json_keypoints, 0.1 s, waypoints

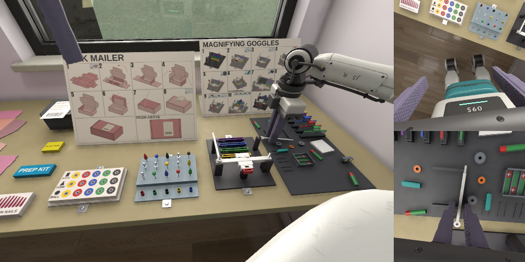R 369 -502 19, 0 0 -100, -85 53 0, 18. L 304 27 386, 0 0 -100, 0 -100 0, 128. Base. Head -33 40. Camera 141 -46 416, 64 -42 -64, -55 -84 0
{"right": {"points": [368.5, -502.4, 139.5, 384.7, -512.0, 19.5, 353.0, -492.0, 19.5]}, "left": {"points": [303.6, 27.5, 505.9, 303.7, -46.7, 386.0, 303.6, 101.3, 385.7]}, "base": [0.0, 0.0, 0.000], "head": [-0.580, 0.699]}

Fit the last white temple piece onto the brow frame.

{"right": {"points": [369.5, -501.9, 139.0, 377.9, -507.1, 19.0, 361.0, -496.3, 19.1]}, "left": {"points": [303.4, 26.6, 505.4, 303.5, -47.5, 385.5, 303.4, 100.5, 385.3]}, "base": [0.1, -0.1, 0.000], "head": [-0.563, 0.686]}
